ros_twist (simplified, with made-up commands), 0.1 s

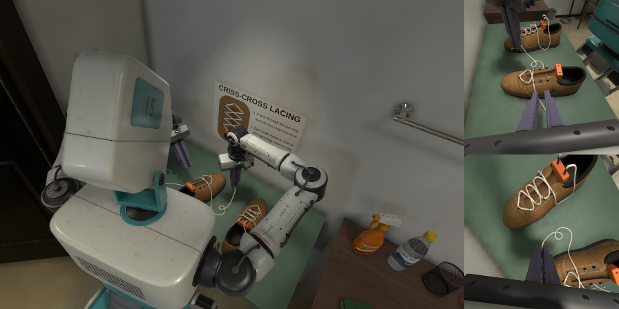R 473 -98 119, 0 -6 -100, -60 80 -5, 4. L 475 126 130, -30 -58 -76, -94 30 14, 15. Base. Camera -180 -269 924, 70 21 -68, 37 -92 9

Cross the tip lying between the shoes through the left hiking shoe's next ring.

right_twist: {linear: {x: -0.078, y: 0.165, z: 0.035}, angular: {x: -0.12, y: 0.15, z: 1.90}}
right_gripper: {position: 0.000}
left_twist: {linear: {x: 0.000, y: 0.000, z: 0.000}, angular: {x: 0.00, y: 0.00, z: 0.00}}
left_gripper: {position: 0.015}
cmd_vel: {linear: {x: 0.000, y: 0.000}, angular: {z: 0.00}}
